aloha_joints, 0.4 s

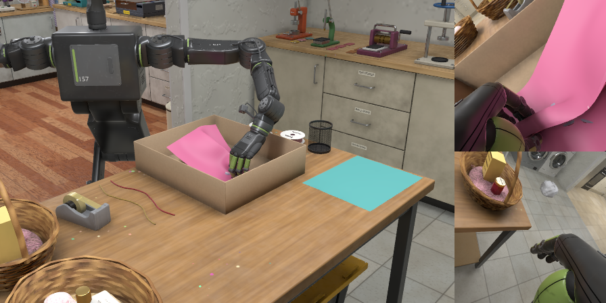R joints 71 79 -45 130 -103 88 -132, 396 -310 245, 0 0 -100, 100 0 0, 96, tips 15 -12 123, 21 106 124, 4 106 125, -13 107 122, -28 104 102. L joints 70 91 -93 86 133 -52 -73, 375 488 22, -3 -5 -100, -69 72 -2, 12, tips 16 -36 123, 21 -56 124, 4 -71 124, -12 -61 121, -28 -64 110. Torso joints 376. Camera 1760 453 699, -92 0 -40, 0 100 -1
[1.219, 1.587, -1.622, 1.495, 2.322, -0.902, -1.266, 0.13, 0.016, -0.036, 0.123, 0.021, -0.056, 0.124, 0.004, -0.071, 0.124, -0.012, -0.061, 0.121, -0.028, -0.064, 0.110, 1.247, 1.382, -0.789, 2.274, -1.805, 1.537, -2.312, 1.00, 0.015, -0.012, 0.123, 0.021, 0.106, 0.124, 0.004, 0.106, 0.125, -0.013, 0.107, 0.122, -0.028, 0.104, 0.102, 0.376]

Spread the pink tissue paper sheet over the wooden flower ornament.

[1.208, 1.579, -1.632, 1.489, 2.332, -0.888, -1.281, 1.00, 0.016, 0.015, 0.122, 0.021, -0.107, 0.124, 0.004, -0.106, 0.125, -0.012, -0.100, 0.123, -0.029, -0.099, 0.106, 1.248, 1.379, -0.789, 2.274, -1.806, 1.540, -2.311, 1.00, 0.015, -0.012, 0.123, 0.021, 0.106, 0.124, 0.004, 0.106, 0.125, -0.013, 0.107, 0.122, -0.028, 0.104, 0.102, 0.376]
